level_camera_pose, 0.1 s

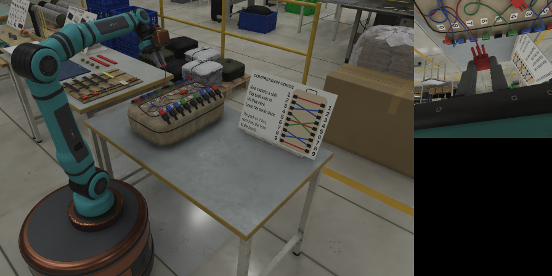R -212 554 1424, 46 80 -39, 62 3 79, 22. Camera 884, 0 56 83, 100 0 0
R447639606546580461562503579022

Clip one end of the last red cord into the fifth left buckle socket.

R450659614554568450568500573000
